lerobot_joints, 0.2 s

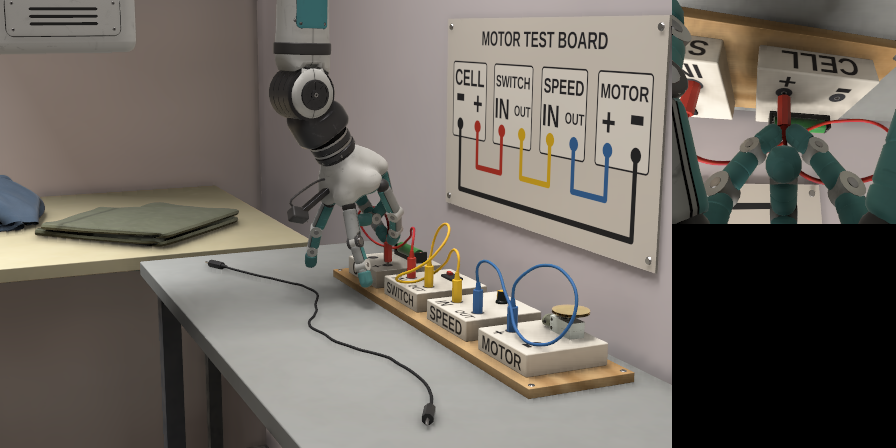R joints -3 57 125 -6 -35 -37, 539 41 82, 54 9 -84, 57 70 44, 75, tips 0 -107 138, 111 -36 129, 6 6 146, 12 -17 93, -8 -4 146. Torso joints 872. Base. Camera -40 -1259 383, 35 92 -20, 93 -36 -1
{"j1.pos": -2.9, "j2.pos": 57.0, "j3.pos": 124.8, "j4.pos": -6.4, "j5.pos": -34.8, "j6.pos": -36.6, "grip.pos": 47, "thumb_x.pos": 0.0, "thumb_y.pos": -106.7, "thumb_z.pos": 137.9, "index_x.pos": 111.5, "index_y.pos": -36.2, "index_z.pos": 129.3, "middle_x.pos": 5.9, "middle_y.pos": 6.0, "middle_z.pos": 145.9, "ring_x.pos": 12.2, "ring_y.pos": -17.1, "ring_z.pos": 92.8, "little_x.pos": -7.6, "little_y.pos": -3.7, "little_z.pos": 146.0, "t1.pos": 872.0, "forward.pos": 0.0, "left.pos": 0.0, "turn_left.pos": 0.0}

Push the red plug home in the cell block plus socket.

{"j1.pos": -2.9, "j2.pos": 57.1, "j3.pos": 124.8, "j4.pos": -6.4, "j5.pos": -34.8, "j6.pos": -36.6, "grip.pos": 47, "thumb_x.pos": 0.0, "thumb_y.pos": -106.5, "thumb_z.pos": 138.0, "index_x.pos": 111.7, "index_y.pos": -36.4, "index_z.pos": 129.2, "middle_x.pos": -7.1, "middle_y.pos": -4.1, "middle_z.pos": 135.8, "ring_x.pos": 12.4, "ring_y.pos": -17.2, "ring_z.pos": 92.4, "little_x.pos": 5.5, "little_y.pos": 5.3, "little_z.pos": 135.9, "t1.pos": 872.0, "forward.pos": 0.0, "left.pos": 0.0, "turn_left.pos": 0.0}
